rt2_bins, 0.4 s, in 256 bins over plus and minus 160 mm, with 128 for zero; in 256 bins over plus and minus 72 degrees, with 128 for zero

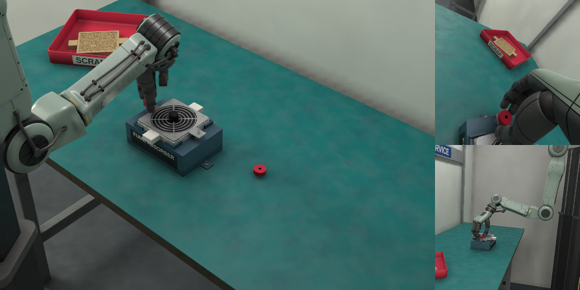R 510 -119 99, 0 0 -100, 93 37 0, 32, tips 19 30 149, 31 82 150, 8 81 150, -13 48 80. Base. Camera -693 -530 992, 76 16 -63, 21 -98 1

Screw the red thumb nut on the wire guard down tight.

0 128 128 128 128 128 109 243 128 136 128 128 121 128 128 123 128 128 128 128 128 128 128
